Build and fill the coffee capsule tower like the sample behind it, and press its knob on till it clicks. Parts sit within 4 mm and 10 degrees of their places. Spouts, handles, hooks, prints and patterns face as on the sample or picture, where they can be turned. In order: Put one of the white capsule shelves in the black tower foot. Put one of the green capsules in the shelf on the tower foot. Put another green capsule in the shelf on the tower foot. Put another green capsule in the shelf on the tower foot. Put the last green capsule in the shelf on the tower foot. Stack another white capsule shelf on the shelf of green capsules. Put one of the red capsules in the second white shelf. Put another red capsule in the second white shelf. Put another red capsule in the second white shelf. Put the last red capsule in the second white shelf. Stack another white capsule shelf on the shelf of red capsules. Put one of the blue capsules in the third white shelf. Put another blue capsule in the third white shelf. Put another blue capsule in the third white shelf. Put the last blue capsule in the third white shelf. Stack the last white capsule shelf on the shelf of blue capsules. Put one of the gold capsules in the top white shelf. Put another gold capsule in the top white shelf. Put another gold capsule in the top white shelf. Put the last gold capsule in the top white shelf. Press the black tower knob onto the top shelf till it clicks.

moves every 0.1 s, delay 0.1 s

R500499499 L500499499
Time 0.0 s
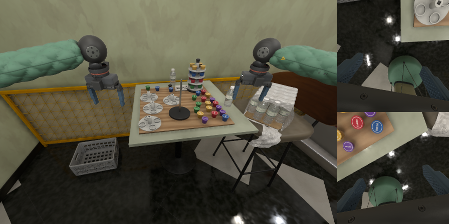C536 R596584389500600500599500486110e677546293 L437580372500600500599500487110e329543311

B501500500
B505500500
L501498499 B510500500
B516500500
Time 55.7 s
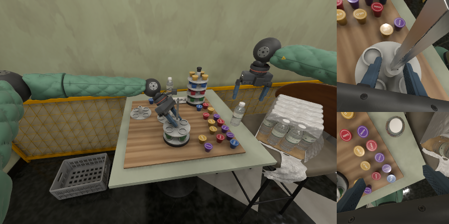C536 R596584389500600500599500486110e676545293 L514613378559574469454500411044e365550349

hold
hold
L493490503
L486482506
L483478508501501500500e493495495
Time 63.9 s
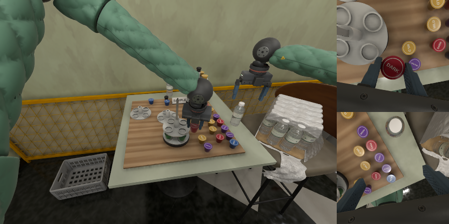C536 R595584389500600500599500486110e675545293 L530607364505597524598500479041e425478347

L480497500500480500500e496499499
L481500507500481500500e491511507
L483503513500482500500e486522514
L486507515500486500500e489523514
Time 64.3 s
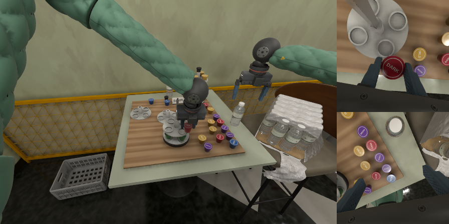C536 R595584389500600500599500486110e675545293 L522606365499597524600500506041e422477346

L490508512500491500500
L494504506
hold
hold
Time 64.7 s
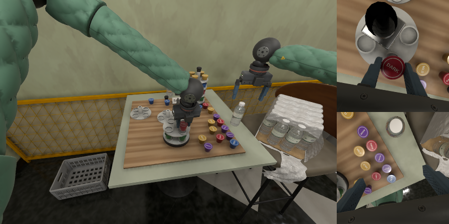C536 R595584389500600500599500486110e676545293 L518609370495597523598500521041e418482348

hold
L499503500500499500500e501513509
L499507500e499520513
L499510500500499500500e498523514
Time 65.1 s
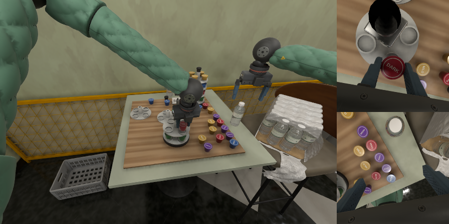C536 R595584389500600500599500486110e675545293 L518610370495597523598500521041e418483349

L499509499e498522513
L499506499e500517510
L499503498500500500513
hold
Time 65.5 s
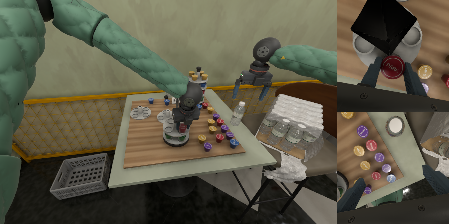C536 R595584389500600500599500486110e676545293 L518614370494597523598500522041e416489352

L499500499
hold
R500498498 L499497499
R505495493 L499489499
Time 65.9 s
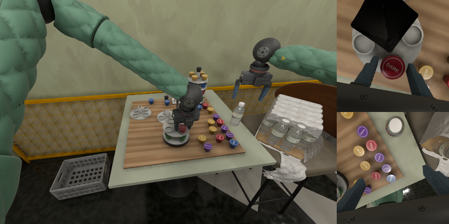C536 R595584389500600500599500486110e675545293 L518614370494597523598501522054e416490353

R512490486 L500481498
R522484476 L502478497501502499500
R530480469 L505481497501504500500
R534478465 L512489502500506500500e509502503
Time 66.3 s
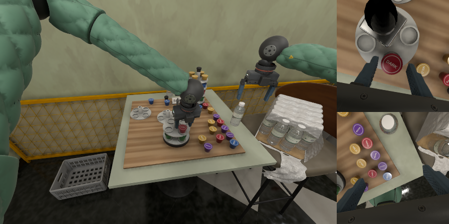C536 R600582384500600500599500486110e679545287 L519609369495597524598500521054e415487351

R534479465 L521496509500508500500e518507508
R532481469 L531504518500512500500e525517515
R527483473 L539508523500516500500e531522518
R518487480 L543511526500518500500e534526519
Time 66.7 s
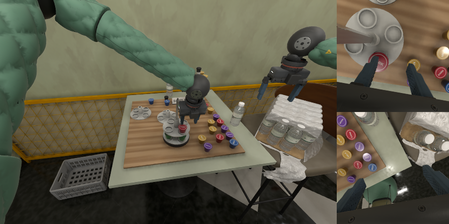C536 R614574371500600500599500486110e687544271 L527607374497597524600500509054e420488353

R512490486 L544512526500519499500e534527518
R505494492 L545512527500519499500
R501497496 L544512527500519499500
L545512526501519499500e536533516
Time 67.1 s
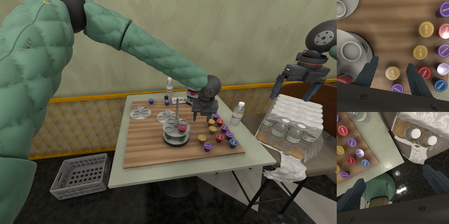C536 R620570365500600500599500486110e689544263 L545612384504597523599500483054e432497359

L545512526501519499500e537533514
L545512526501519500500e537535513
L543513526500518500500e536537512
L537514522501516499500
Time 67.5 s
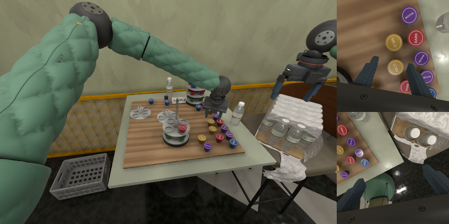C536 R620570364500600500599500486110e689544263 L563617395510597521591500458054e445509364

L530514517501513499500
L522512512501509499500
L515508508500505499500
L507504504
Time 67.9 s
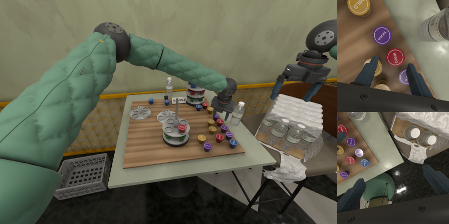C536 R620570364500600500599500486110e689544263 L577624403514597519581500441054e454520367

hold
hold
hold
hold
hold
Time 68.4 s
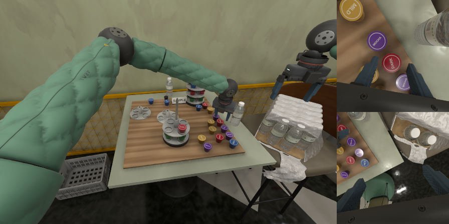C536 R620570364500600500599500486110e689544263 L579625404515597519580500440054e456522368

R498497499
hold
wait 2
L499505499
L498512499
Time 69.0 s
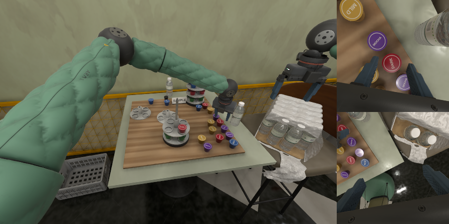C536 R620570364500600500599500486110e689544263 L579625404515597519580500440054e456522368

R498498499 L498517498e510516503
L499516499e511514502
L500512499
L499508499
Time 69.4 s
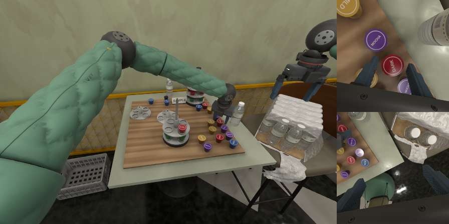C536 R620570364500600500599500486110e689544263 L578632404515597519580499440054e457525368

hold
R499498499
hold
R499498499 L499498499500500500484
hold
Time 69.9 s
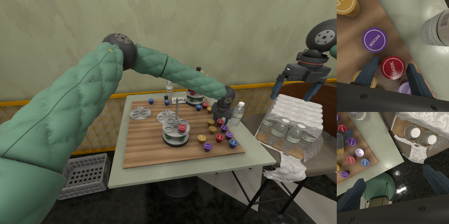C536 R620570364500600500599500486110e689544263 L578634404515597519580500440054e458526369

hold
L499499499
hold
hold
L499493499500501500496
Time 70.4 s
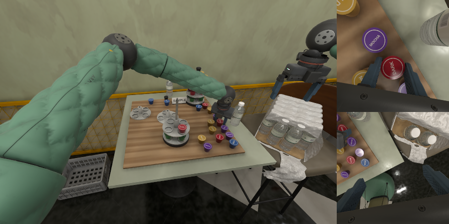C536 R620570364500600500599500486110e689544263 L578634404515597519580500440041e458526369

L499482499
L499472499501504500500
L498465499501508500500e496493499
L493467501500512500500e490495500
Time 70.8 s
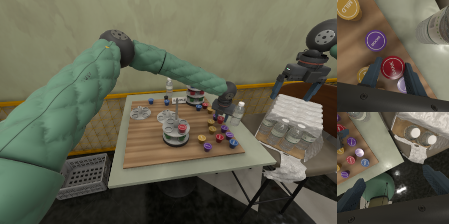C536 R620570364500600500599500486110e689544263 L578627404515597519577500437041e456523368

L484473504500515500500
L475480507500517500500
L468485509500518500500
L463488510499520500500e465513504
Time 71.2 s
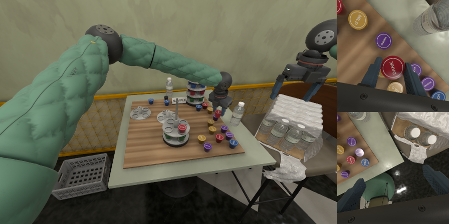C536 R620570364500600500599500486110e689544263 L571617406519597515562501422041e447520368

L462491510499520500500e464512502
L461492509500520500500
L461493508500520500500
L461493506500520500500e466516500
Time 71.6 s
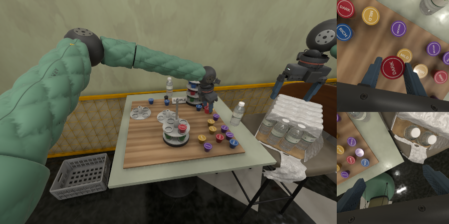C536 R620570364500600500599500486110e689544263 L556613410522597509537500407041e430522368

L460494503500520500500e468514499
L460493500500520500500e466513497
L460493496500520500500e467513496
L460493491500521500500e468512495
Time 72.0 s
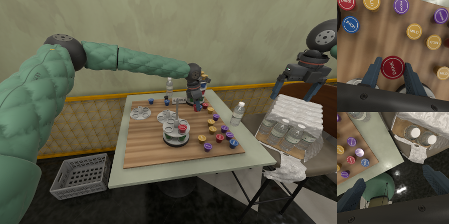C536 R620570364500600500599500486110e689544263 L541611412524597502510500400041e414526367

L462493488500520500500e469511494
L463493484500520500500e472510494
L465494481500520500500e473509493
L466494479500520500500e474508492
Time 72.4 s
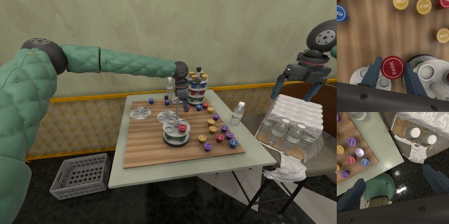C536 R620570364500600500599500486110e690544263 L525609406524597496481500402041e398529363

L466494477500520500500e476508492
L467494476499520501500
L467494475499520501500
L472496477500517500500
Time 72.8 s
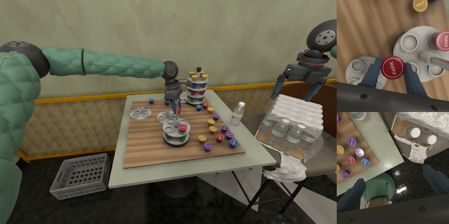C536 R620570364500600500599500486110e690544263 L512607397521597489453500411041e385530358

L478498480500512500500
L486501484500508500500e493504497
L496506489500505500500e502505502
L501507493e506505504
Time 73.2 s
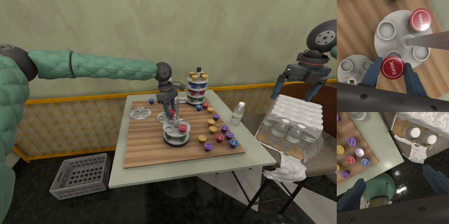C536 R621570364500600500599500486110e690544263 L505607390519597486440500420041e377532355

L501505496
L499500499500500500500
L499498499
hold
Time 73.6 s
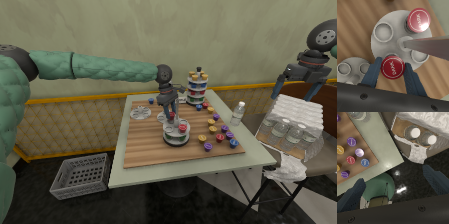C536 R621569364500600500599500486110e690544263 L505609389519597485439500421041e377532355

hold
L499503500
L499507500
L499509499
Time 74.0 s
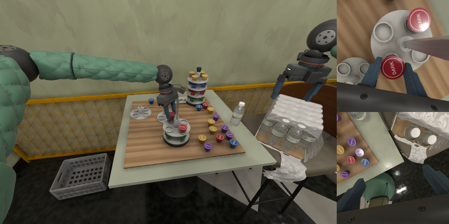C536 R621569364500600500599500486110e690544263 L505610389519597485439500421041e377532355

L499508499
L499506499
L499504499500500500513
hold
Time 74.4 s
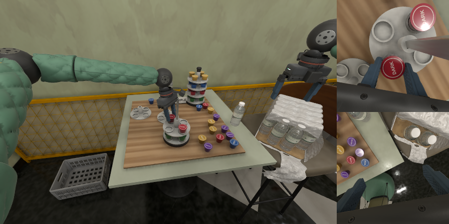C536 R621569364500600500599500486110e690544263 L505614389519597485439500421041e378534355

hold
hold
L499497500
L498489501
L496478503500499500500e503492500
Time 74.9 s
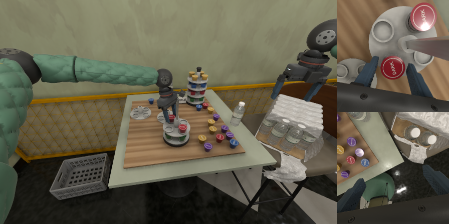C536 R621569364500600500599500486110e690544263 L505614389519597485439500421054e378535355

L493469506501498501500e502485498
L493465510502497502500
L500470512503497503500
L510478514503497504500
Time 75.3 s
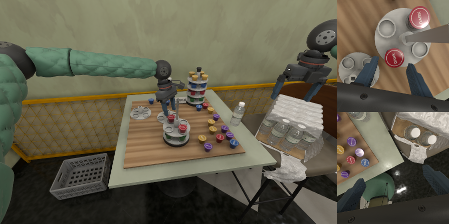C536 R621570364500600500599500486110e690544263 L503603392518598487441500420054e377529354

L526486516503496505500e539487516
L540490518504495506500e554487521
L549494518505494507500e563487522
L550498517505493507500e568491521
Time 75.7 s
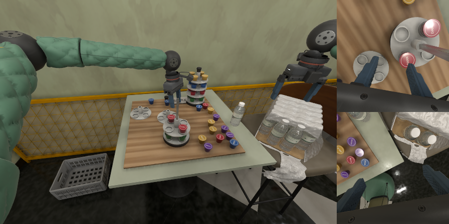C536 R621570364500600500599500486110e690544263 L513597399512599492445500416054e390522358

L551501519505493507500e571493519
L549503521505494507500e571498516
L548506527505494507500e574503514
L544509531504494507500e573507511
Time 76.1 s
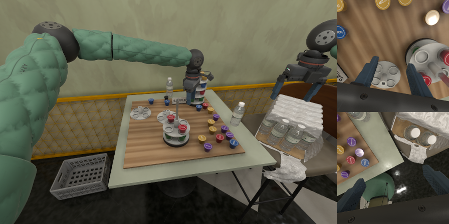C536 R620570364500600500599500486110e689544263 L534597407501600499453500412054e415518365

L539512536504493507500
L535514540504493508500
L529517544504493508500e571524504
L526517546504494508500e572528501
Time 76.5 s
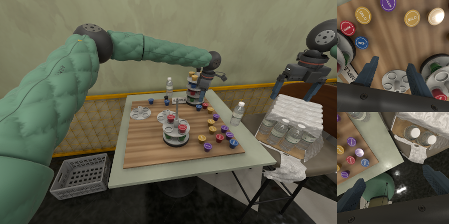C536 R620570364500600500599500486110e689544263 L550602421490599503462499408054e442521368

L522519547504494508500e571533497
L521520546504494508500e575541494
L518521540504494507500e574543491
L513521532503495506500e566545488
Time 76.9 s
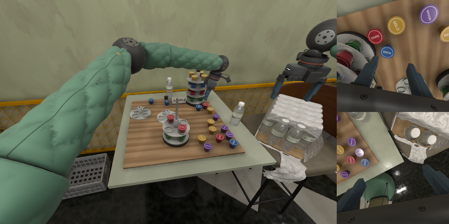C536 R620570364500600500599500486110e689544263 L561610440478597506470499405054e468531368

L507522520502497504500e552540489
L501523509502498503500
L497521502502499502500
L497517500501499502500
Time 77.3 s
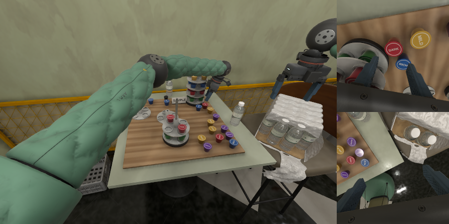C536 R619570364500600500599500486110e688544263 L565620450472596506476499403054e485542364

L497510499
hold
L499498499
hold
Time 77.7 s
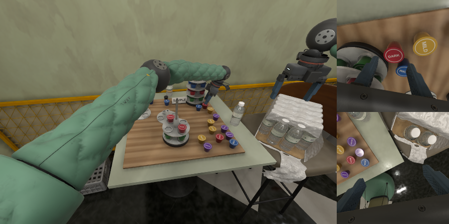C536 R619570364500600500599500486110e688544263 L565625450470595507477499403054e486545364

hold
L497505499
L497512499
L497517498
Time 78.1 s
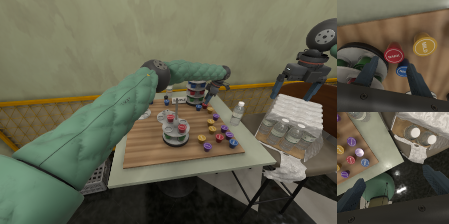C536 R619570364500600500599500486110e688544263 L565626450470595507476500403054e487546364

L498516498
L498513498
L498507499
hold
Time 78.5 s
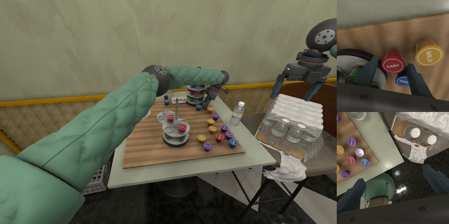C536 R619570364500600500599500486110e688544263 L565633450470595507476499403054e487550364

hold
L499498498501499500484
hold
hold
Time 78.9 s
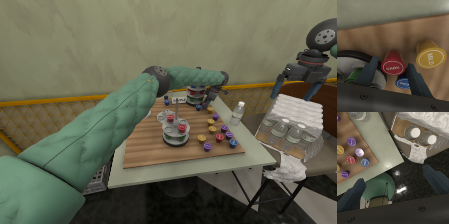C536 R619570364500600500599500486110e688544263 L565634450470595507477500403054e487551365

hold
L498497499
L498488499e515506495
L498477499500500499496e512498496
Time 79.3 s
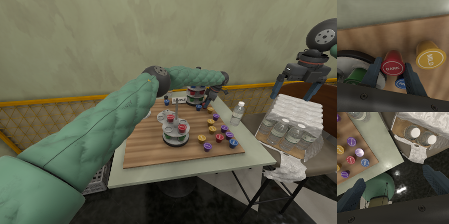C536 R619570364500600500599500486110e688544263 L565634450469595507477500403041e487551365

L499467498e510493496
L498464496e509492497
L495469489
L492474480
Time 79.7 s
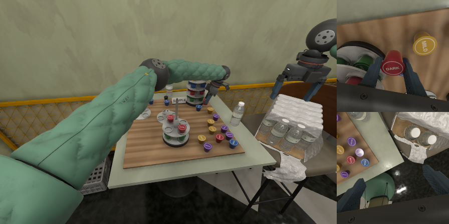C536 R619570364500600500599500486110e688544263 L565623450470595507477500403041e485543365

L487480467
L484483455e470477505
L481486449e469477504
L481488449499498500500e473481502
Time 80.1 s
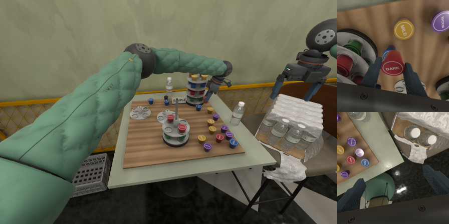C536 R619570364500600500599500486110e688544263 L560615438470595508477501403041e471531367

L481491456499492500500e479489502
L482493464499485500500e486493501
L483494469499481500500
L482494472499480500500
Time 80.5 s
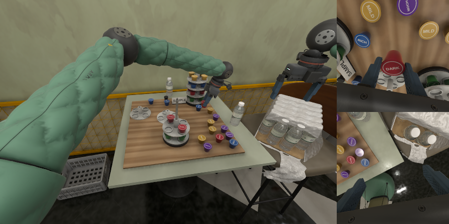C536 R620570364500600500599500486110e689544263 L554611420470595505487501401041e459521367

L481494474499481500500
L480493476499481500500
L479494476499480500500e486497500
L478494476500480500500
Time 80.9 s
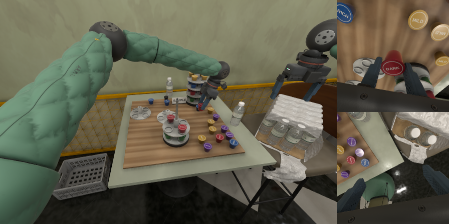C536 R620570364500600500599500486110e689544263 L546609409470595496514500401041e450518367

L478494477500480500500
L477493478500481500500
L476494478499481500500
L477495478499481500500e480497499
